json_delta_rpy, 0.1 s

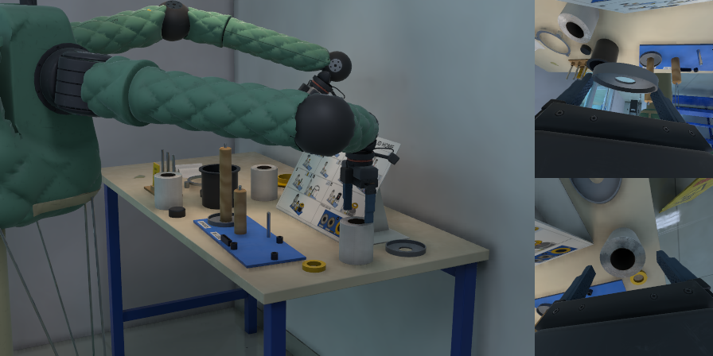R 686 -456 126, 0 0 -100, -32 -95 0, 108. L 841 -24 269, -50 36 -79, -57 -82 -1, 101. Base. Camera -720 -1828 697, 61 75 -24, 78 -63 0

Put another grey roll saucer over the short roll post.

{"right": {"position": {"x": -0.4, "y": -0.3, "z": 0.2}}, "left": {"position": {"x": -18.0, "y": -9.3, "z": -6.7}, "rotation": {"roll": 0.2, "pitch": 0.3, "yaw": -7.6}, "grip": 0.83}}
